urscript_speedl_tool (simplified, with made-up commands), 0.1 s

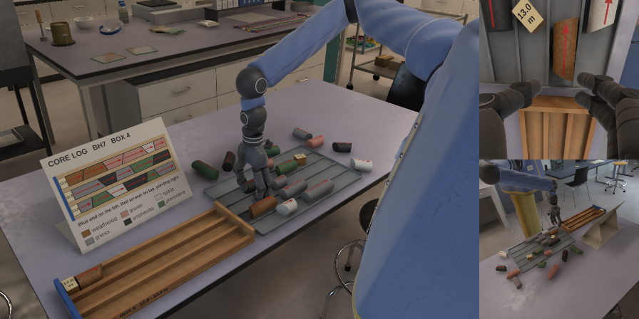R 36 751 1073, -2 100 0, 64 1 -77, 47, tips 0 -36 176, 15 34 178, -15 34 178. Base. Camera 857, 0 51 86, 100 0 0

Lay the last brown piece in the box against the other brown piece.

speedl(in_tool([0.089, 0.014, 0.060, 0.00, 0.00, 0.00]), a=5)
rq_move(175)
set_thumb([0.000, 0.000, 0.000])
set_index([0.000, 0.000, 0.000])
set_middle([0.000, 0.000, 0.000])
set_base([0.000, 0.000, 0.00])
